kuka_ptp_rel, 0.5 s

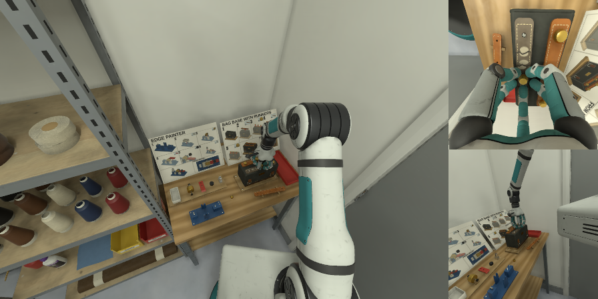R joints -6 45 94 0 41 31, 630 60 168, 0 0 -100, 91 -42 0, 25, tips 0 -20 146, 20 -6 146, 12 16 146, -12 17 146, -20 -6 146. Torso joints 829. Base. Camera 22 197 953, 66 8 -75, 12 -99 0

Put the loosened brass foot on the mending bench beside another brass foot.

PTP_REL {A1 0.08, A2 0.12, A3 -0.22, A4 0.16, A5 0.25, A6 55.11}
GRIP(24.7)
